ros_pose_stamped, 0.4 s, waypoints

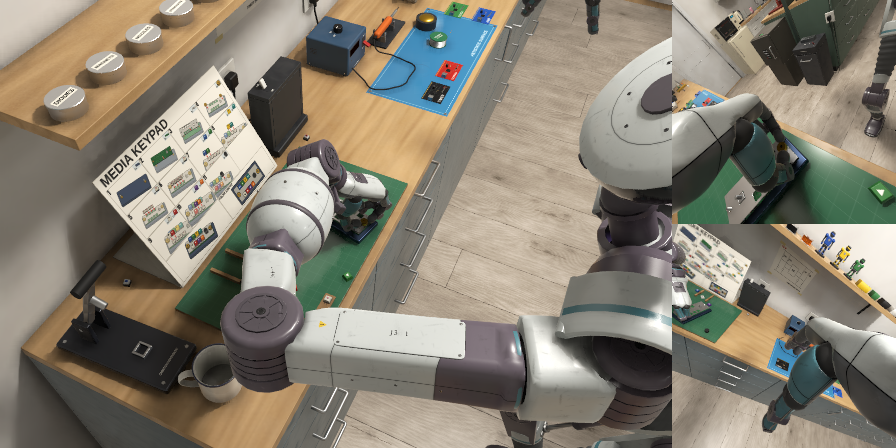R 327 -561 405, 0 0 -100, 100 -9 0, 119, tips 21 -14 152, 30 130 154, 6 130 155. L 582 -137 40, 0 2 -100, 56 83 2, 7, tips 24 -39 133, 27 -77 136, 9 -55 89. Camera 262 696 1097, 27 -58 -77, -90 -43 1
right_pose: {position: {x: 0.3268, y: -0.5607, z: 0.4047}, orientation: {x: 0.739, y: 0.674, z: 0.002, w: 0.000}}
right_gripper: {position: 0.1190}
right_thumb: {thumb_x: 0.0213, thumb_y: -0.0136, thumb_z: 0.1519}
right_index: {index_x: 0.0299, index_y: 0.1296, index_z: 0.1536}
right_middle: {middle_x: 0.0058, middle_y: 0.1303, middle_z: 0.1545}
left_pose: {position: {x: 0.5822, y: -0.1369, z: 0.0397}, orientation: {x: -0.293, y: -0.956, z: -0.011, w: 0.004}}
left_gripper: {position: 0.0067}
left_thumb: {thumb_x: 0.0241, thumb_y: -0.0386, thumb_z: 0.1331}
left_index: {index_x: 0.0267, index_y: -0.0769, index_z: 0.1356}
left_middle: {middle_x: 0.0089, middle_y: -0.0545, middle_z: 0.0894}

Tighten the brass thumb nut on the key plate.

right_pose: {position: {x: 0.3265, y: -0.5613, z: 0.4048}, orientation: {x: 0.739, y: 0.674, z: 0.001, w: 0.000}}
right_thumb: {thumb_x: 0.0212, thumb_y: -0.0135, thumb_z: 0.1519}
right_index: {index_x: 0.0300, index_y: 0.1295, index_z: 0.1536}
left_pose: {position: {x: 0.5836, y: -0.1352, z: 0.0404}, orientation: {x: -0.021, y: -1.000, z: -0.003, w: 0.000}}
left_gripper: {position: 0.0060}
left_thumb: {thumb_x: 0.0243, thumb_y: -0.0388, thumb_z: 0.1330}
left_index: {index_x: 0.0267, index_y: -0.0764, index_z: 0.1355}
left_middle: {middle_x: 0.0089, middle_y: -0.0545, middle_z: 0.0909}
